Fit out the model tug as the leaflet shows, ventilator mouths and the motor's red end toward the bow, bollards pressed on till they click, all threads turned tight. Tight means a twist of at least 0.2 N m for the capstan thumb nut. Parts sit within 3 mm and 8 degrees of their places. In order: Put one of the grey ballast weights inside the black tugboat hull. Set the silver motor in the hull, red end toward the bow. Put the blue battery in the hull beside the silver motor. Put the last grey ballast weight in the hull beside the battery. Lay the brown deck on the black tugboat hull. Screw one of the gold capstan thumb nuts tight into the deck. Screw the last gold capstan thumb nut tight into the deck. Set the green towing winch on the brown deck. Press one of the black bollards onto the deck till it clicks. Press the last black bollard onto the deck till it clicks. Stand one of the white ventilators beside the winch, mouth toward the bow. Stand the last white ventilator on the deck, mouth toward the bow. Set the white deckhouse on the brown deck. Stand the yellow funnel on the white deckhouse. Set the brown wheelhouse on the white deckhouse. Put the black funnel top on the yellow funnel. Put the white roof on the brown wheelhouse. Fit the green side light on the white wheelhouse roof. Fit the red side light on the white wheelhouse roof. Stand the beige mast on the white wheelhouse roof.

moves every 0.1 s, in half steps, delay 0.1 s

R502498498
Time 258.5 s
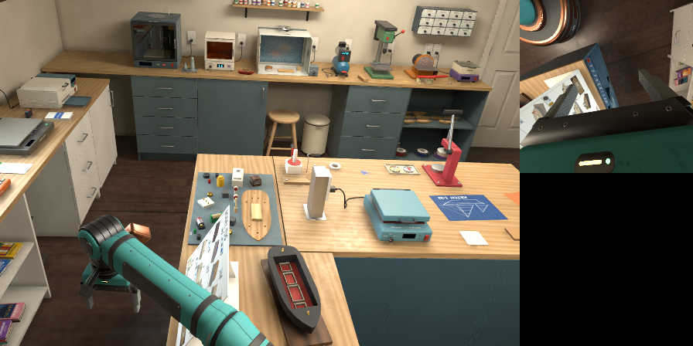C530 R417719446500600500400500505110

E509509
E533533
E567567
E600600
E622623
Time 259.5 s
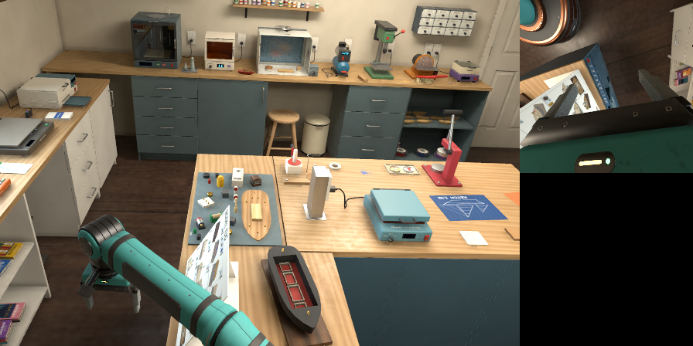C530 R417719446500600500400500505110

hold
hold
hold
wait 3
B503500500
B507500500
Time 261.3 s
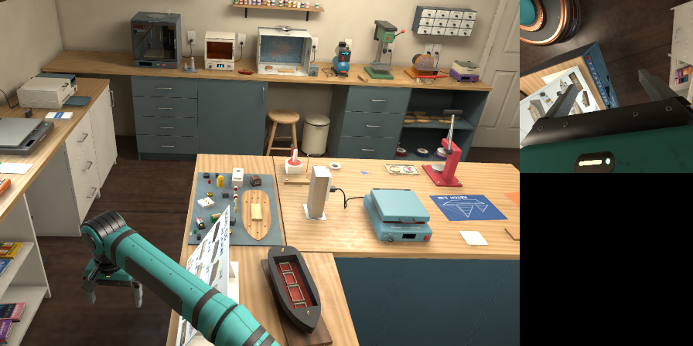C530 R418719450500600500400500505110

B508500500
B509500500
B509501500
B509501500
B510500500
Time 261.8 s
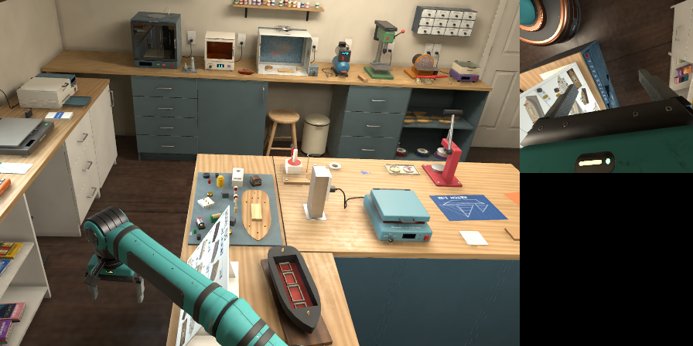C530 R418719455500600500400500505110

B511500500
B511500500
B511500500
B511500500
B511500499
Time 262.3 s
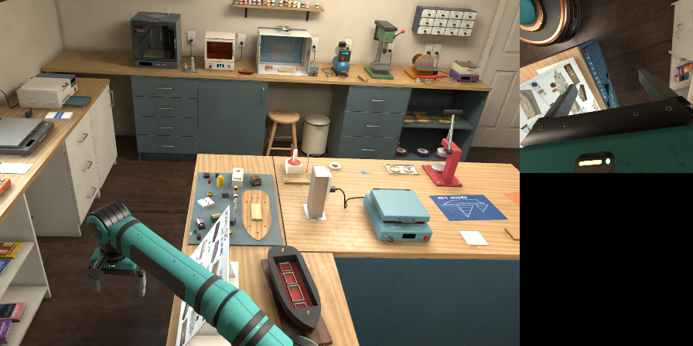C530 R418719460500600500400500505110

B511500499
B511500500
B510500500
B510500500
B510501500
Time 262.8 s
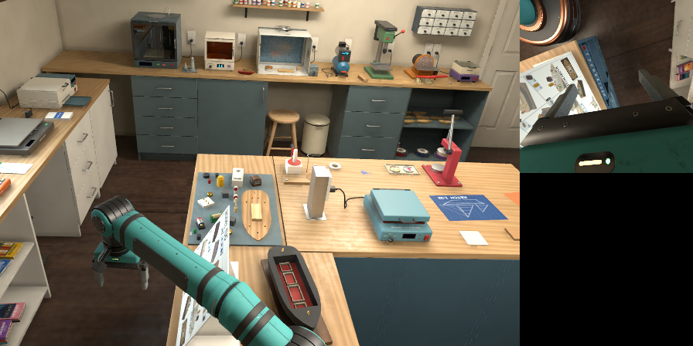C530 R418719466500600500400500505110

B510501500
B509500500
B508500500
B507500500
B507500500
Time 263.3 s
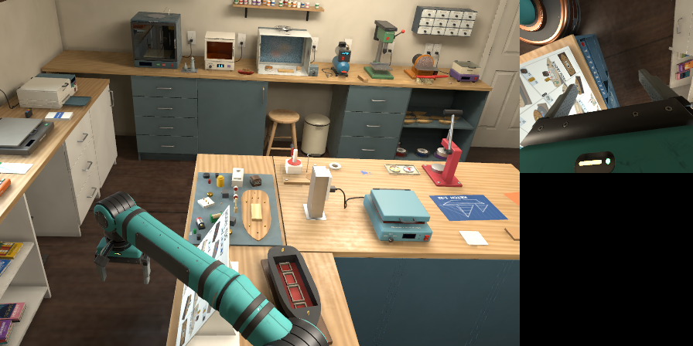C530 R419719471500600500400500505110

B506500500
B506500500
B505500500
B504500500
hold
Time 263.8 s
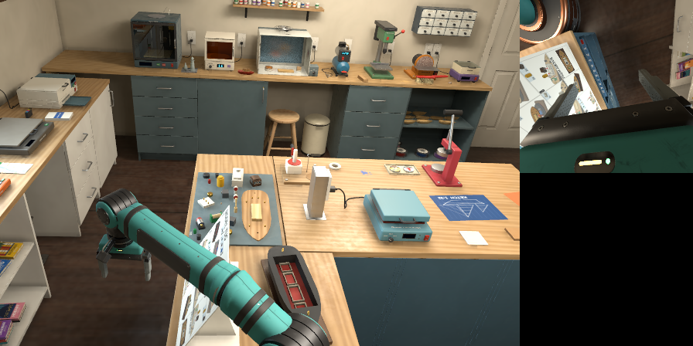C530 R419719474500600500400500505110

B501500500
hold
hold
hold
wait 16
B499504500
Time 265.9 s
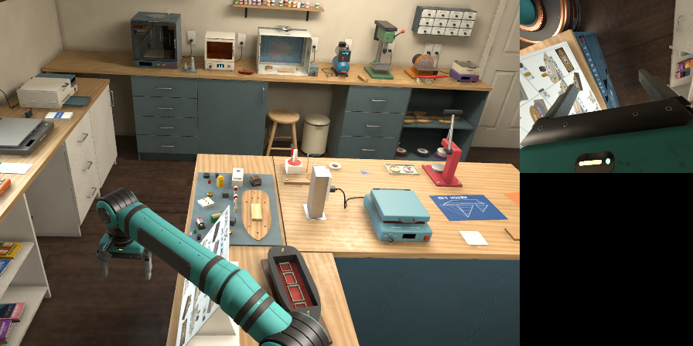C530 R419719475500600500400500505110

B497512500
B494522500
B492532500
B489540500
B487548500
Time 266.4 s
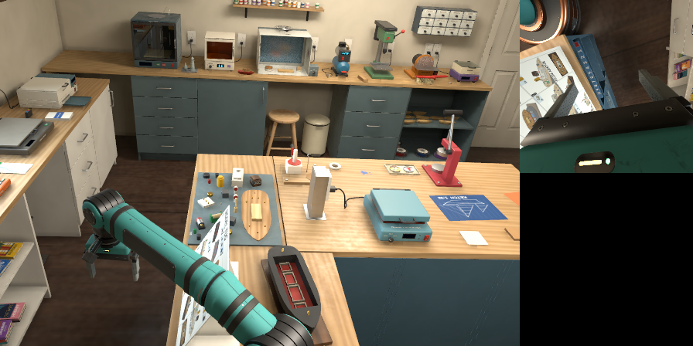C530 R406719472500600500400500505110

B486554500
B485560501
B483564501
B482567500
B482568500
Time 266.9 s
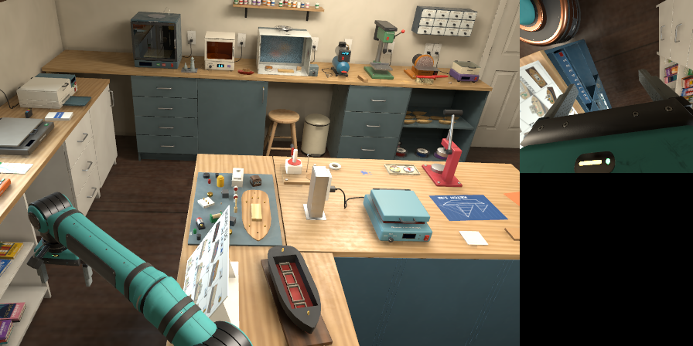C530 R376719466500600500400500505110

B483567500
B483566501
B483563501
B484559500
B486554500
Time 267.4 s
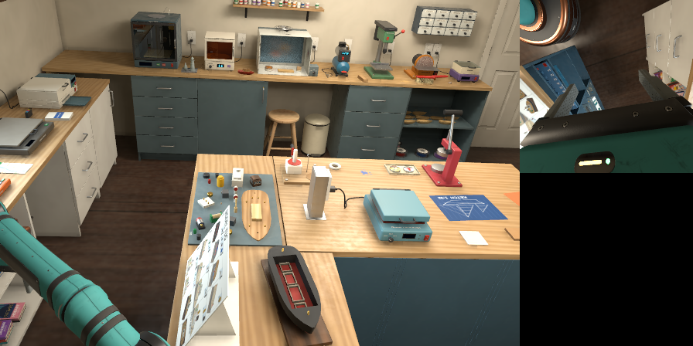C530 R341719458500600500400500505110

B488548500
B490540500
B492530500
B494521501
B497512500
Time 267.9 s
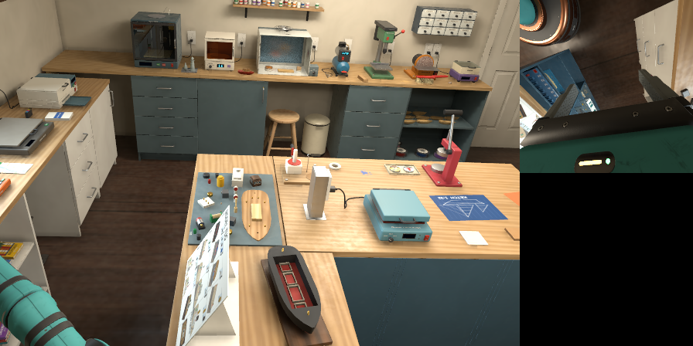C530 R318719454500600500400500505110

B499505499
B500504494
B500508487
B501513480
B501518473
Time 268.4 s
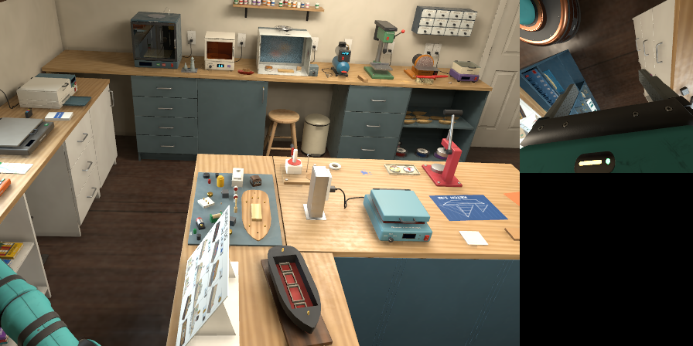C530 R318719458500600500400500508110

B502522466
B502527459
B502531453
B503535446
B503538441
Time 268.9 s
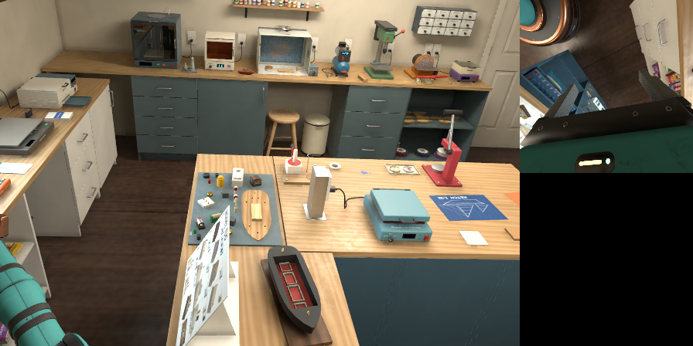C530 R321719477500600500403500524110

B504541436
B504544432
B505547427
B505550423
B506552420
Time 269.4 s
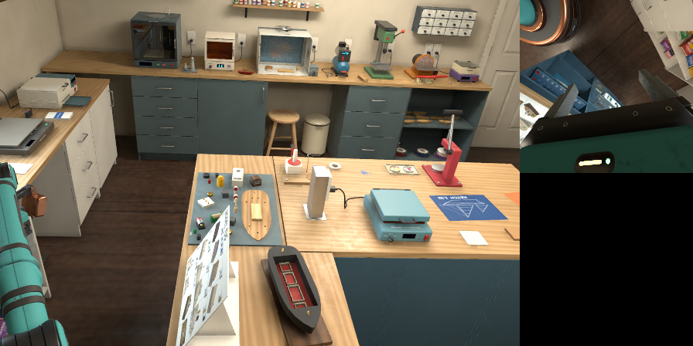C530 R334719508500600500412500548110

B506553418
B506554416
B506555415
B506556414
B506556414
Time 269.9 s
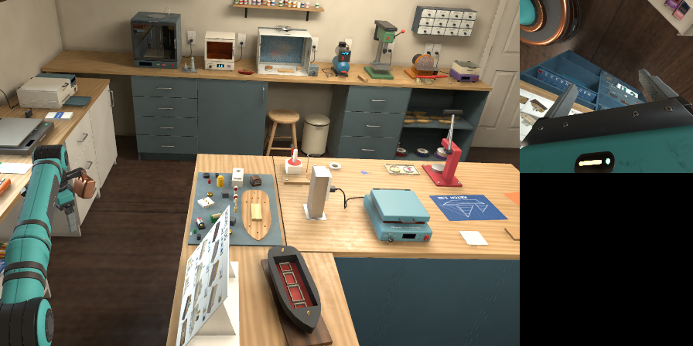C530 R359719538500600500431500573110

B506556414
B506555416
B506553417
B506552420
B506550423
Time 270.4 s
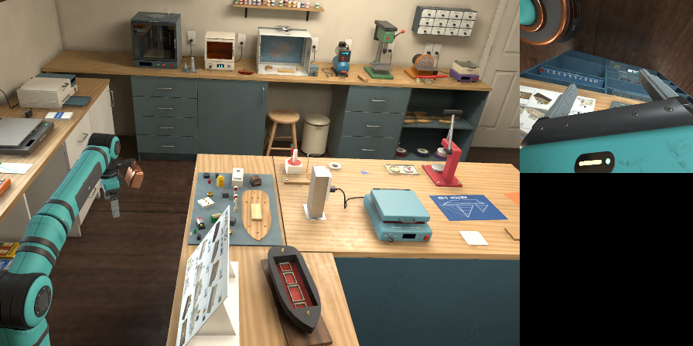C530 R392719559500600500457500590110

B505548427
B504545430
B504542435
B504538440
B503535446
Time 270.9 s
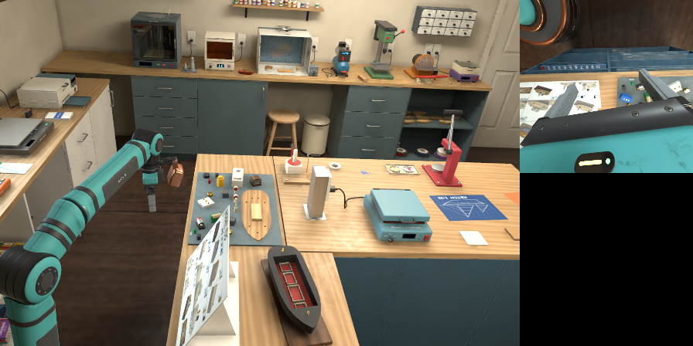C530 R423719569500600500481500598110

B502531452
B502527458
B502523465
B501519472
B500514479
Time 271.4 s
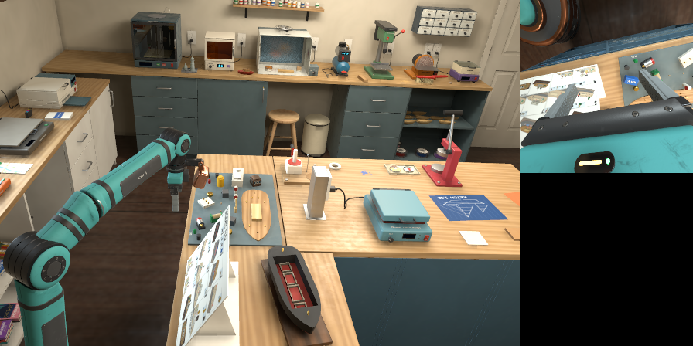C530 R442719570500600500496500600110

B500509485
hold
B501504498
B501510500
B501520500
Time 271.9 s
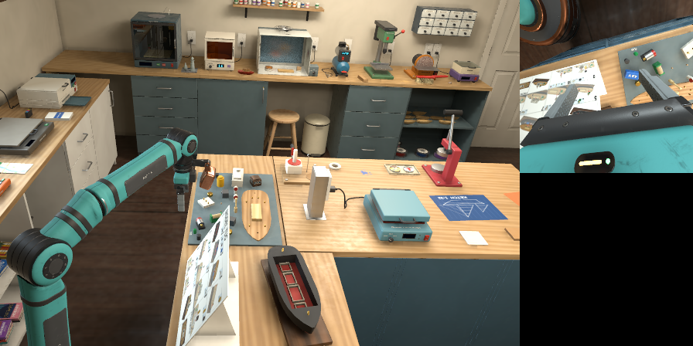C530 R445719570500600500498500600110

B501529501
B502537501
B503545500
B503552500
B503558500
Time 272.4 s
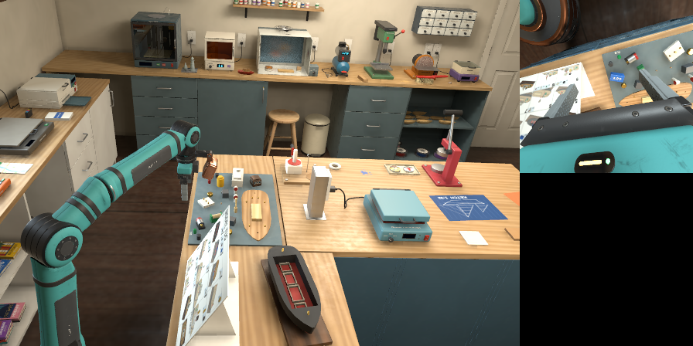C530 R446719593500600500498500600110

B504563501
B504567501
B504570500
B504571500
B504571501
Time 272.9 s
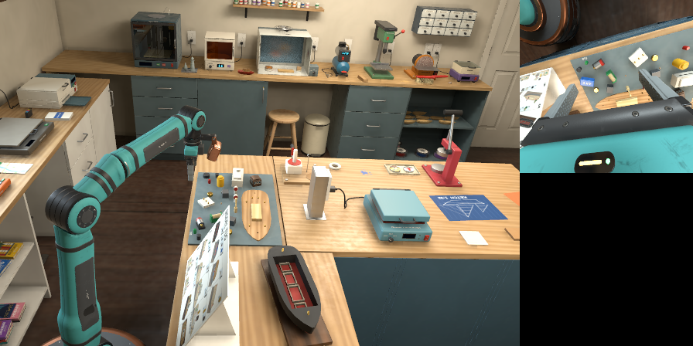C530 R447719629500600500498500600110

B504570501
B504568500
B504564500
B503559501
B503553501
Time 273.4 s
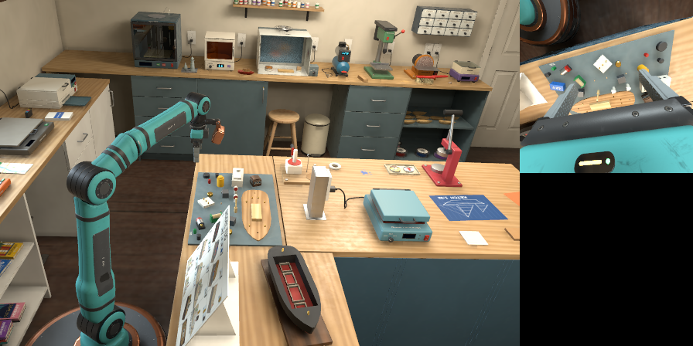C530 R448719664500600500498500600110

B503546500
B502538500
B501529500
B501521500
B501512500
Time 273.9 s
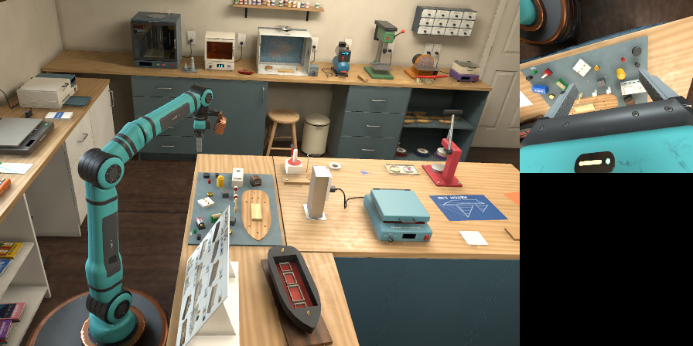C530 R448719682500600500498500600110

hold
hold
hold
hold
hold
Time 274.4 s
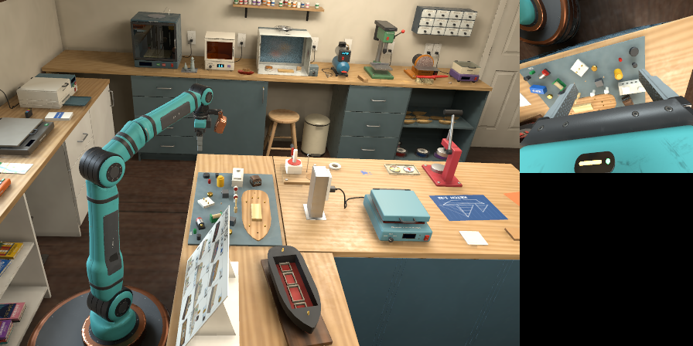C530 R449719684500600500498500600110

hold
hold
R506482494
R516468486500500500484
R545458469
R573460452500500500460
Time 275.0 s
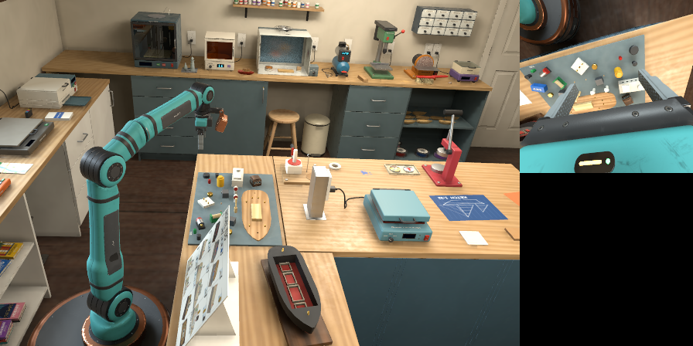C530 R452715682500600500498500600094

R601470434500500500469
R618480425500500500473
R626494419
R628506419500500498500
R616524424
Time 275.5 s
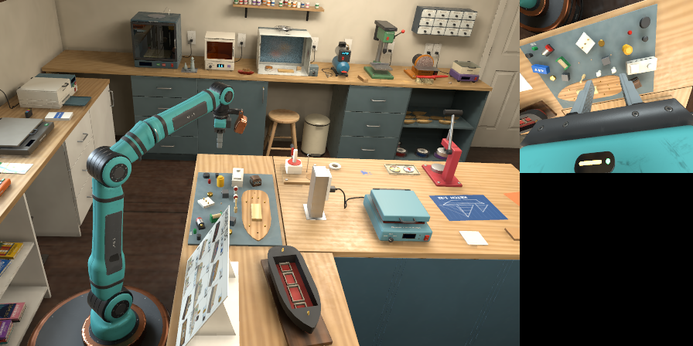C530 R473712669499600500498500600046

R599536436
R569540453
R541536471
R516524486
hold
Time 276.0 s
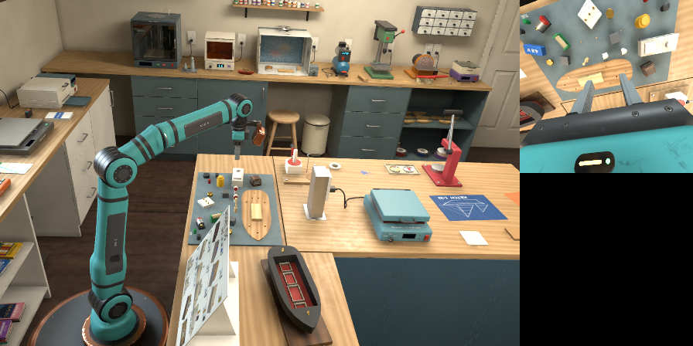C530 R491720658500600500498500600046

hold
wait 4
R496496496
R496494496
hold
R496496496
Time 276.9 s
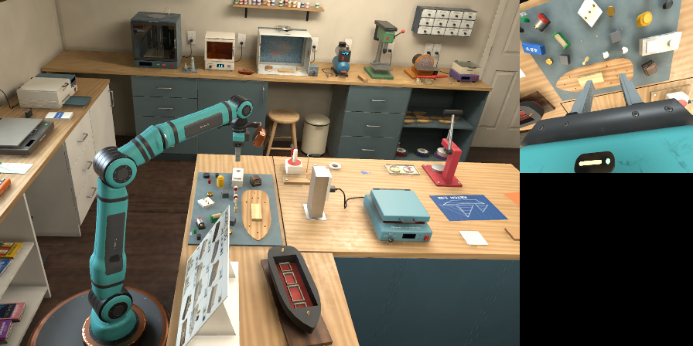C530 R491720658500600500498500600046

hold
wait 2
R498490490
R496488480
R495502456500504500500
R491528436500508500500
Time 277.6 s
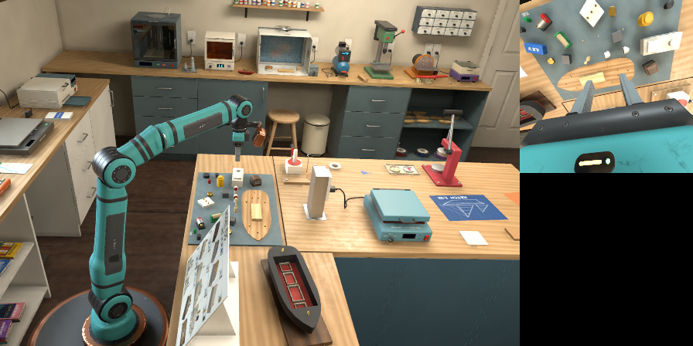C530 R491719655500600500498500600046

R490562414500516500500
R488586398500522500500
R488604392500528500500
R488614390500530500500
R490620396500532500500
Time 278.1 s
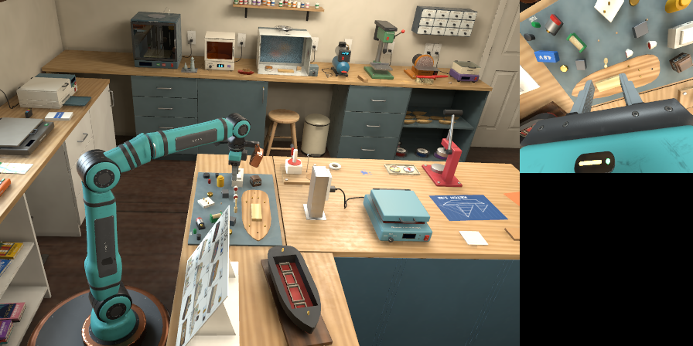C530 R489738635499600500514500599046

R490622402500530498500
R489618414500526498500
R491608430500520498500
R493586452
R496562474
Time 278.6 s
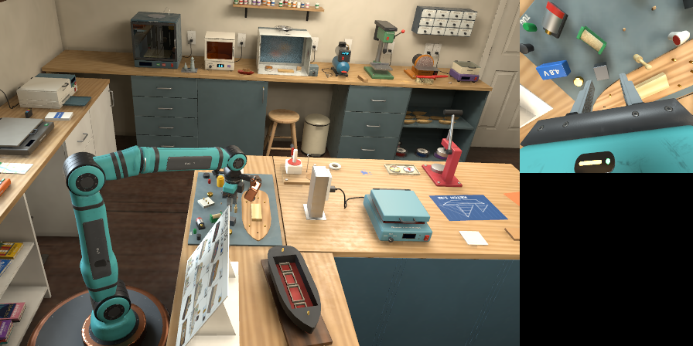C530 R487762618500600501532499595046

R498534488
hold
R497502499
hold
hold
hold
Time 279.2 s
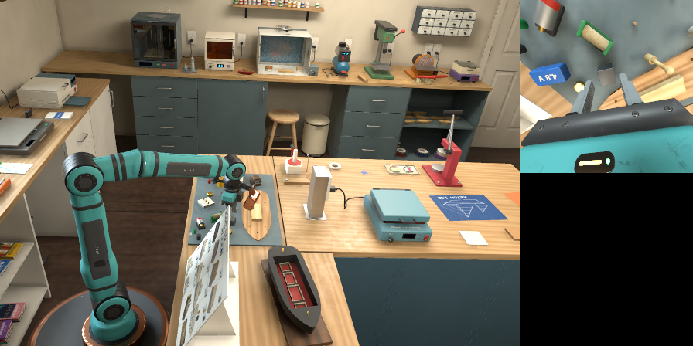C530 R487767617500600500532500595046

R500514500500498500500
R500530500
R500540500500496500500
R497536499500498500500
R497522499
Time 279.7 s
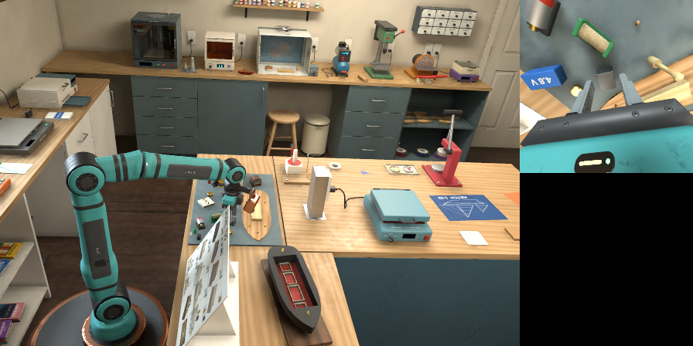C530 R487773617500600500530500595046

hold
hold
R497498499500500500477
hold
hold
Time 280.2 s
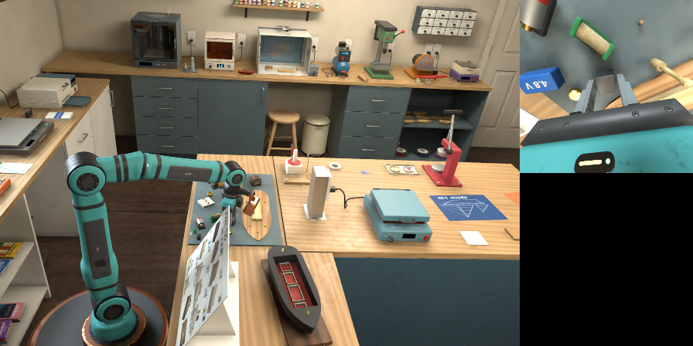C530 R487774617500600500530500595029

hold
hold
R497498499500500500492
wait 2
R500484500
R501470497
R511454482500502500500
R522444464500506500500
R542436436500516500500
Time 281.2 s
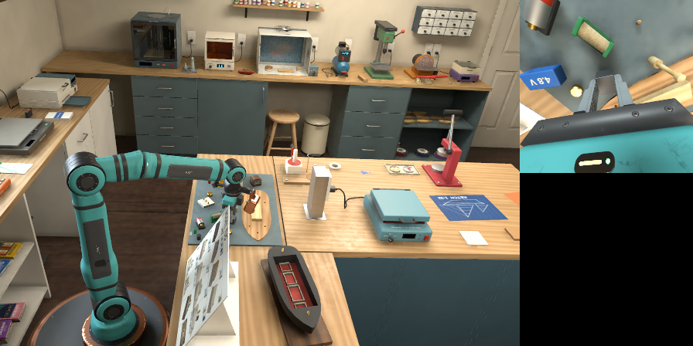C530 R488771616500600500531500595030

R561432410500528500500
R573436391500540500500
R581442380500550500500
R582446376499556498500
R584452375499562498500
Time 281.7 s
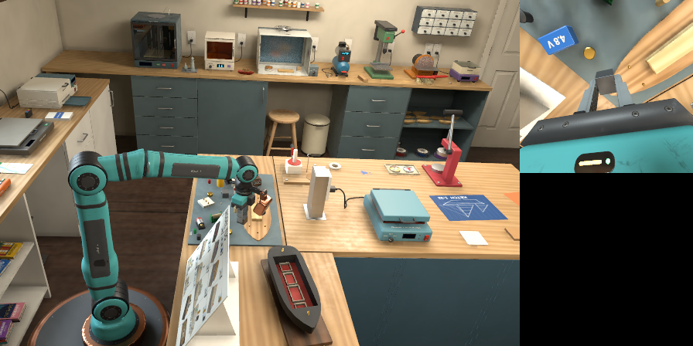C530 R502757596499600501554499584030

R587456373497564500500
R589460373497564500500
R589466371497564500500
R588472371498562499500
R588480371500556500500
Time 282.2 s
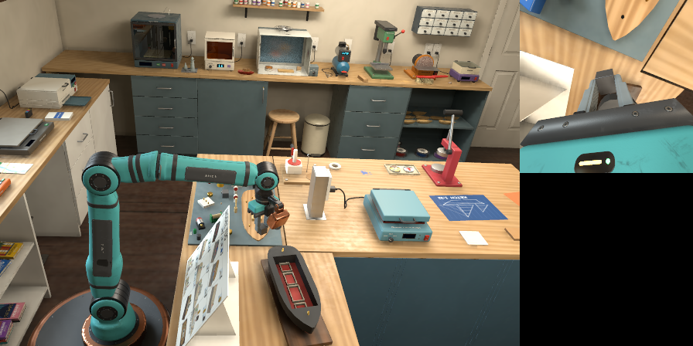C530 R521749569500600501586500551030

R586490374500550500500
R578506386498538499500
R565520406498528499500
R543530437
R523534465
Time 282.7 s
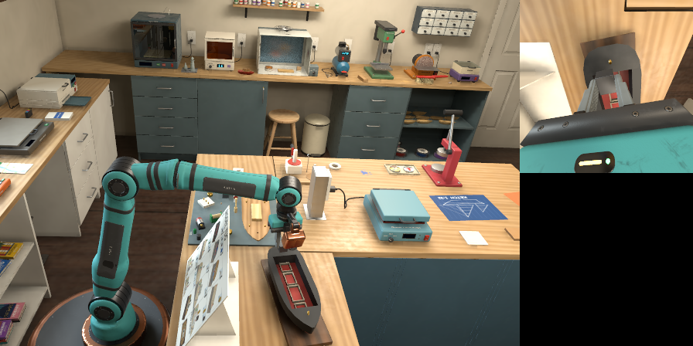C530 R537749546500600501597500524030

R507524485
hold
hold
hold
hold
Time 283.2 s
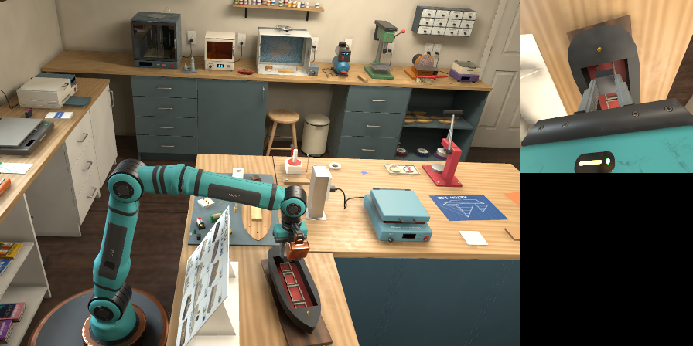C530 R540754542500600500598500521030

hold
hold
R499496504
hold
R499496504
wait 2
R498500502
R498504502
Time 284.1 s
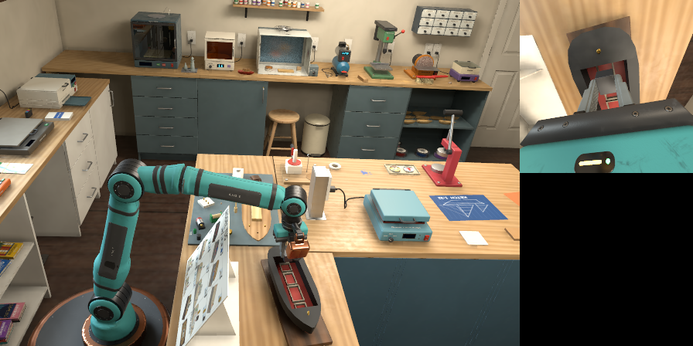C530 R540754542500600500598500521030

R498508502
R498510500
R498510500500502500500
R498510500
R498510502
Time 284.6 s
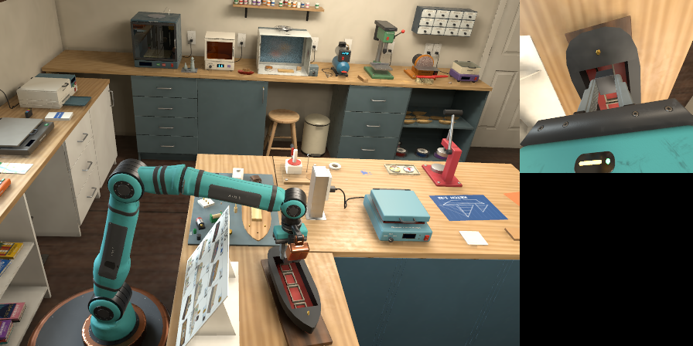C530 R540756542500600500598500521030

R498510502
R498510502
R498510502
R498512502
R496512501
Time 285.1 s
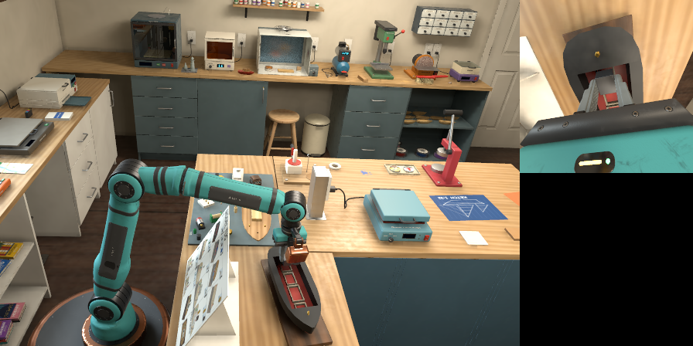C530 R540759542500600500598500520030

R496512499
R498510500
R498510500
R498510502
R498510502
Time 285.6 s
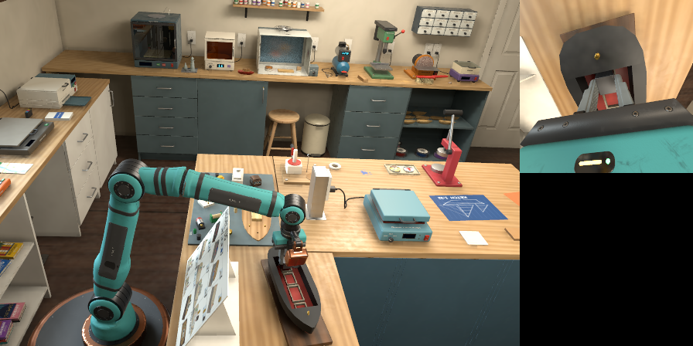C530 R540763542500600501598500520030

R498510502
R498510500
R498514502
hold
hold
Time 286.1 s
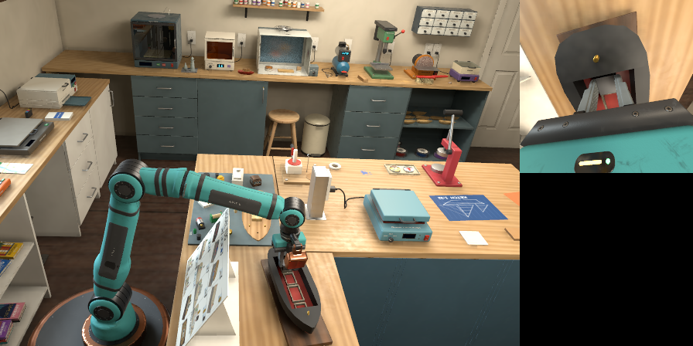C530 R540766542500600500598500521030

hold
R500500502500500500510
hold
R498498500
R498496500
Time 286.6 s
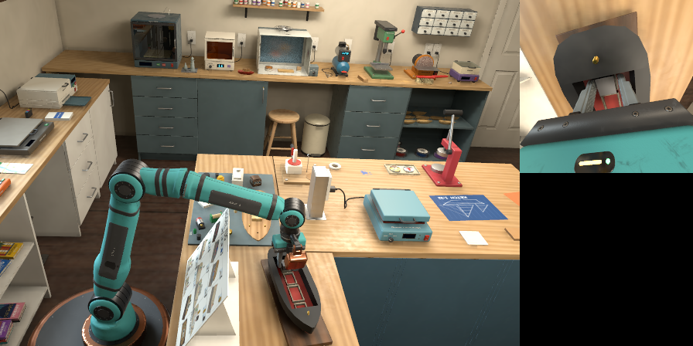C530 R540766542500600500598500521040

hold
hold
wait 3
R498480502
R498460502
R495442505
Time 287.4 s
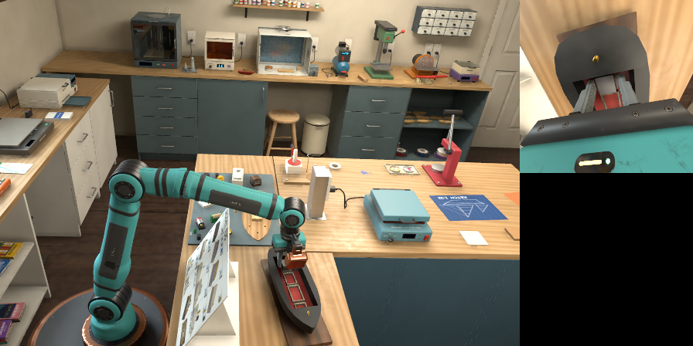C530 R540764542500600500598500521040

R493436513
R483438541
R468446573500498500500
R448458603500496500500
R431470622500494500500
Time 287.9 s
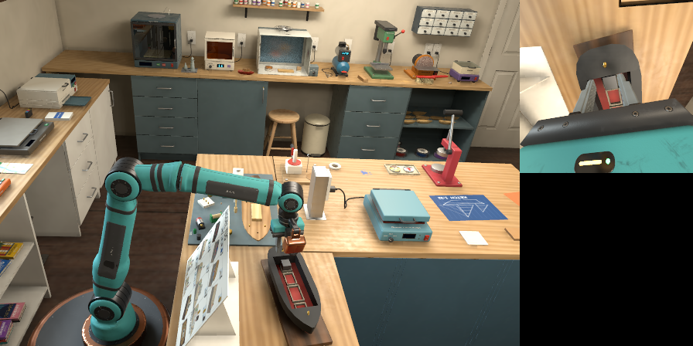C530 R536753550500600500598500521040

R418482629500492500500
R409492629500492500500
R400500624502492500500
R392504617502492500503
R384508610502490501500
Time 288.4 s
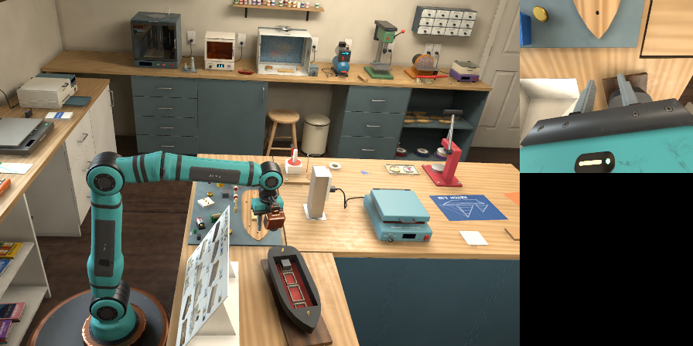C530 R516750579500600500596500527043

R378512603500490500500
R375516592502490501500
R371520583502490501500
R366522574502492501500
R363526567502492501500
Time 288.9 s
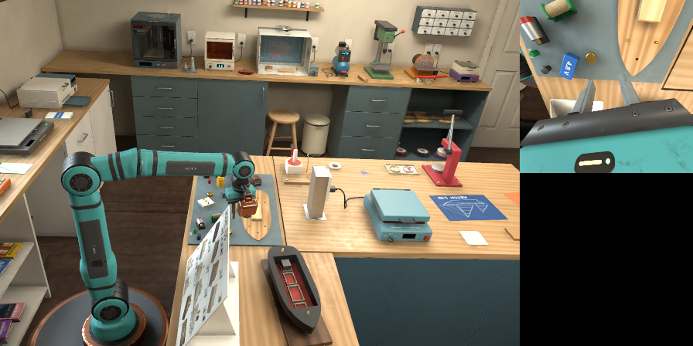C530 R493753598500600500594500533043

R358530560502492501500
R358536550502492501500
R367540539
R384542527
R416540516
